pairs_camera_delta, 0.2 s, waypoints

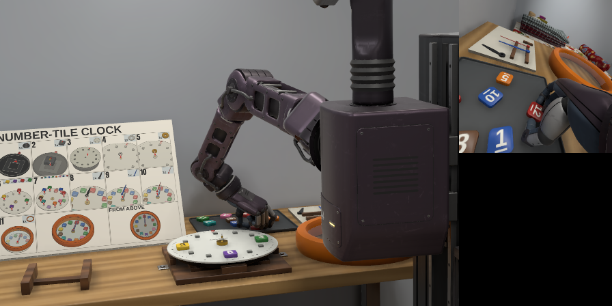R 64 182 1822, 10 90 42, 97 0 -24, 18, tips 14 18 90, 14 60 91, 5 36 62, -8 34 55, -18 33 50. Base. Camera 1276, -4 -98 -17

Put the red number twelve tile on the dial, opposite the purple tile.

position x=+0 y=+2 z=+0 rotation rx=-0.1 ry=+0.1 rz=+0.0 grip=-7 thumb thumb_x=+0 thumb_y=+5 thumb_z=+0 index index_x=+0 index_y=-5 index_z=+0 middle middle_x=+0 middle_y=+0 middle_z=+0 ring ring_x=+0 ring_y=+0 ring_z=-1 little little_x=+0 little_y=+0 little_z=-1 | base forward=+0 left=+0 turn_left=+0.0
